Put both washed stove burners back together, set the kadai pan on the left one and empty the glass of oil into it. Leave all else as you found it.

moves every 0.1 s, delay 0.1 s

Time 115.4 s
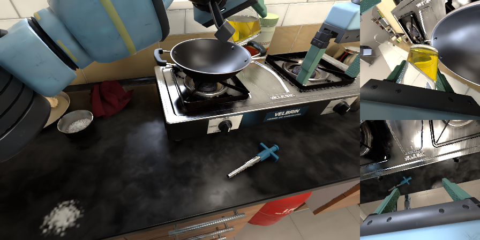C545 R573546326500600500598500520110e623521276 L536530359570547553429555544067e443527280 E488545

L501496502489492487500
L501496502489492487500
L501497502489492487500
L501497502489493487500
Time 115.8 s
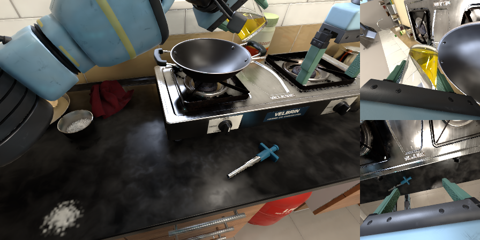C545 R573546326500600500598500520110e623521276 L537529360573542554438575524067e443529281 E488545

L500497502489493487500
L499497502489493487500
L499497502489494487500
L498496503489494487500
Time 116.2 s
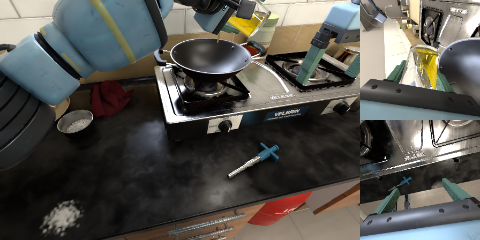C545 R573546326500600500598500520110e623521276 L537528361574537556453588504067e442531281 E488545

L498496503489493487500
L498496503489494487500e496501500
L497496503488495486500
L496495504488495486500
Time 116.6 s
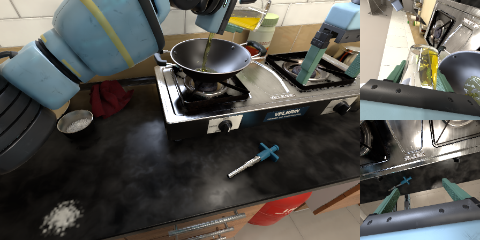C545 R573546326500600500598500520110e623521276 L536526363576532557472595485067e441533281 E488545

L496495503488495487500
L496495503489495487500
L496495503489495486500
L496495503488495486500
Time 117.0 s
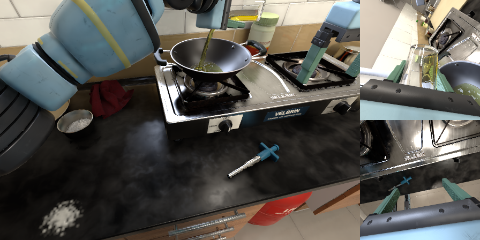C545 R573546326500600500598500520110e623521276 L535524364577526558494594466067e440535281 E488545

L496495503488496486500
L495496503488496487504
L495496503488496487500
L495496503487497487500
